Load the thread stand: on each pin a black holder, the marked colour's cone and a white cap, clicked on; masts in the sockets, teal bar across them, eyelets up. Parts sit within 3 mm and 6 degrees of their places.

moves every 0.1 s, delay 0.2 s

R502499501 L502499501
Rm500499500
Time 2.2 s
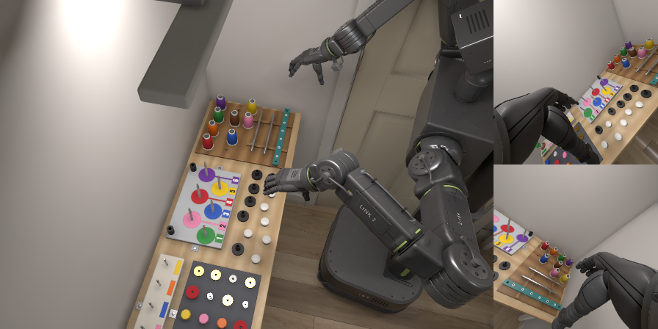C556 R552717475500600500408500540081t513490603i518589604m503590605r489590602l476588586e635632485 L531716373500600500592500460081t513510603i518411604m503411605r489410602l476412586e602681308

Ri498500500m500484499r500491501l500498501
R501500500i496500500m500463488r500464495l502480506
Ri496500500m501452468r502446473l505455497 L501499500
Ri497500500m502463463r502455456l506448474
Rm502483472l504465460
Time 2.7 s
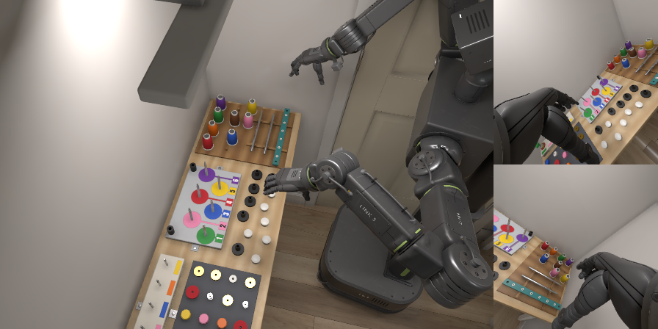C556 R552717475500600500408500540074t513490603i515589604m503564600r489567602l477577590e635632485 L531716374500600500592500460081t513510603i518411604m503411605r489410602l476412586e602681308

hold
Rm500498494l500499486
Rm500500496r500500498l501500498
Rr500500498l501500498
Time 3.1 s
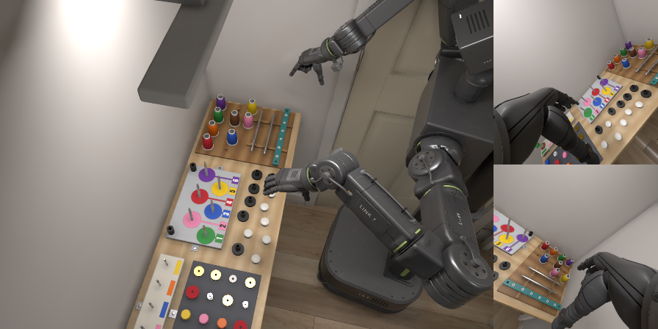C556 R552717475500600500408500540061t513489603i513589604m505537566r491533560l482532553e635632485 L531716373500600500592500460081t513510603i518411604m503411605r489410602l476412586e602681308

Rm500500498e497498500 L501500501e500497500
R502500501r500500498e495495501 Le501493500
Rl500500499e493492501 Le501489500
Re490490502 L502500500e501486500
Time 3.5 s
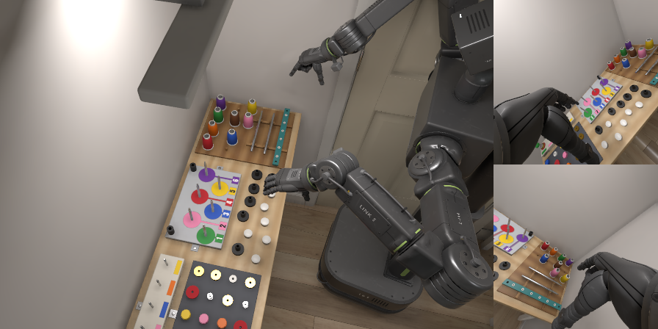C556 R552717475500600500408500540061t513489603i513589604m505537563r491533558l483532551e635632485 L531716373500600500592500460081t513510603i518411604m503411605r489410602l476412586e602681308

Rr500500499e488488502 Le501483500
Re486486503 Le501480500
Rr500501499e484485503 Le500478500
R501500500e483485504 Le499476500
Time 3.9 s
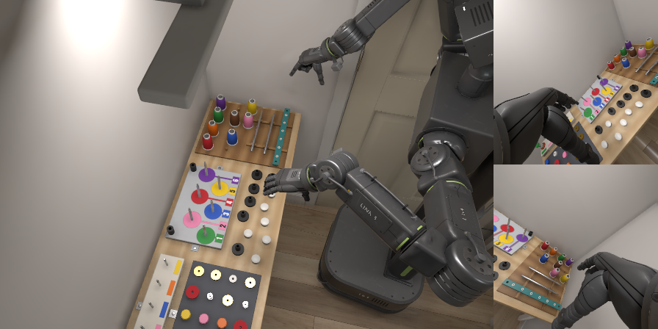C556 R552717475500600500408500540061t513489603i513589604m505536562r491533556l482532550e632629486 L531716373500600500592500460081t513510603i518411604m503411605r489410602l476412586e602676308

Re482485505 Le498476500
Re481485505 Le497476500
Re481485505 Le496476500
Re481486505 Le495477500
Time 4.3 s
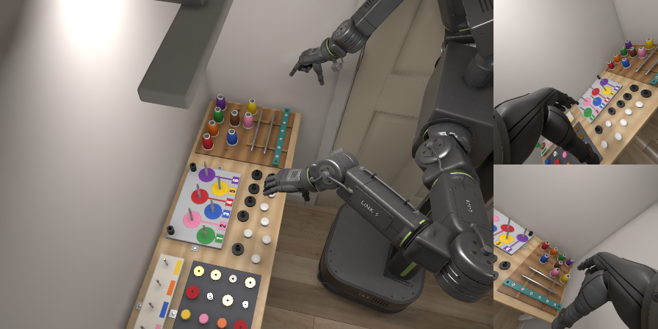C556 R552717475500600500408500540061t513489603i513589604m505536562r492534556l482532550e627623487 L531716373500600500592500460081t513510603i518411604m503411605r489410602l476412586e602668308

Re481487506 Le494478500
Re481488506 Le494479500
R502499501e483490506 Le494482500
Re485492505 L502499501e494485500
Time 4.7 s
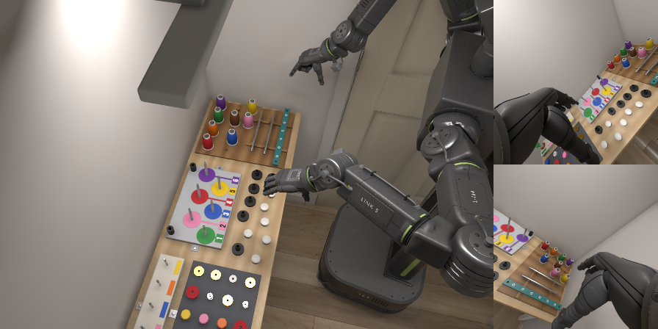C556 R552717475500600500408500540061t513489603i513589604m505536562r492534556l482532550e620618489 L531716373500600500592500460081t513510603i518411604m503411605r489410602l476412586e601660308

Re488494504 L502498501e495488500
Re490495503 Le496490500
hold
hold
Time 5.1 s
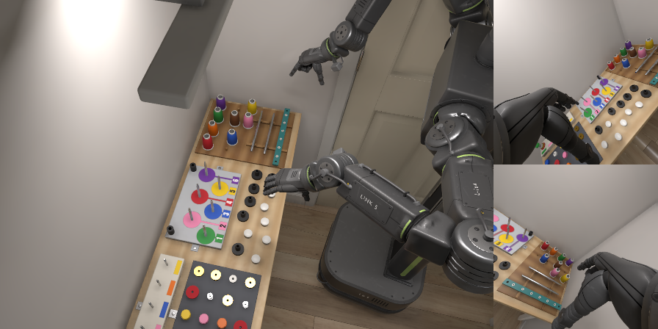C556 R552717475500600500408500540061t513489603i513589604m505536562r492534556l482532550e615615491 L531716373500600500592500460081t513510603i518411604m503411605r489410602l476412586e599654308

hold
hold
B501502501
B505508503
B510517505
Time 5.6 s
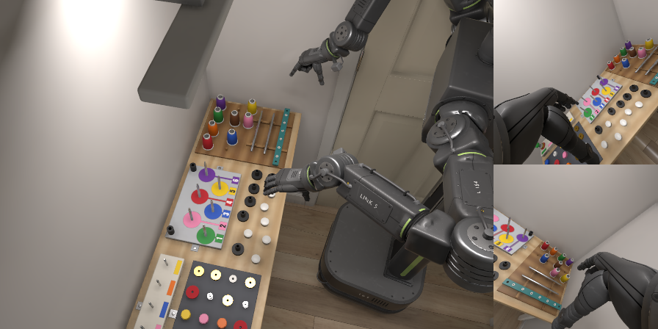C556 R552717475500600500408500540061t513489603i513589604m505536562r492534556l482532550e614614491 L531716373500600500592500460081t513510603i518411604m503411605r489410602l476412586e599653308

B515526508
B520535512
B524542514
R499499497 B528548516
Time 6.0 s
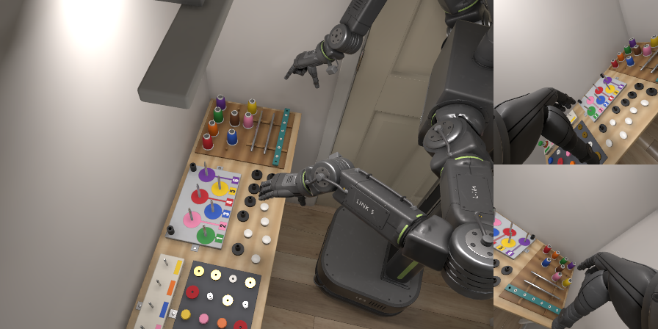C556 R546717470500600500408500538061t513489603i513589604m505536562r492534556l482532550e606615486 L527716368500600500592500462081t513510603i518411604m503411605r489410602l476412586e594653302

B530552517
B531555518
B532557519
B533558520
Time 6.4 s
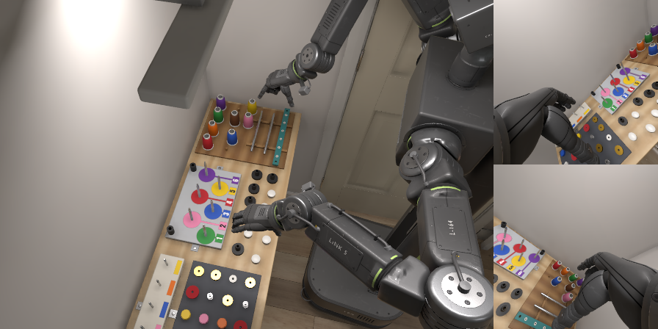C556 R524717449500600500406500534061t513489603i513589604m505536562r492534556l482532550e584614469 L509716346500600500594500466081t513510603i518411604m503411605r489410602l476412586e581653285

B533557519
B531554518
B528550516
B525545515
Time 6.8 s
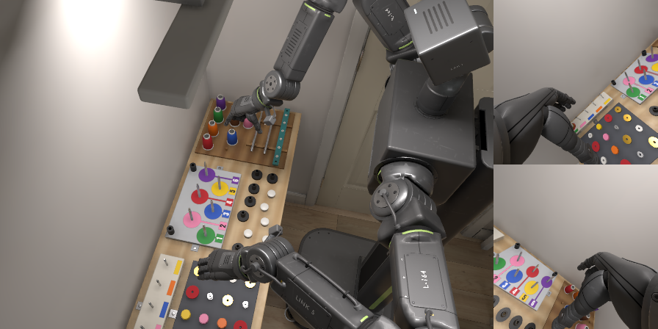C556 R500717423500600500404500528061t513489603i513589604m505536562r492534556l482532550e559614447 L491716320500600500596500472081t513510603i518411604m503411605r489410602l476412586e566653263

B522538513
B518530510
B513522507
B508514505
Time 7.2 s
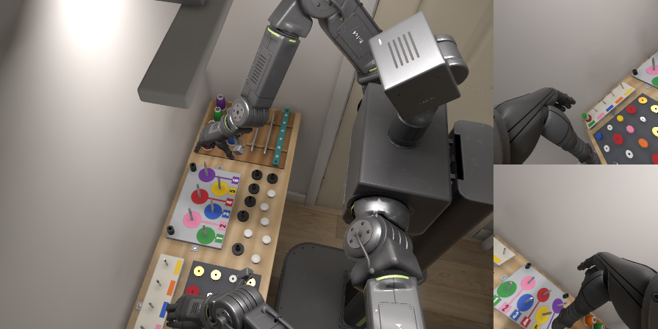C556 R481717401500600500403500524061t513489603i513589604m505536562r492534556l482532550e540614429 L477716298500600500597500476081t513510603i518411604m503411605r489410602l476412586e556653245

hold
hold
hold
hold
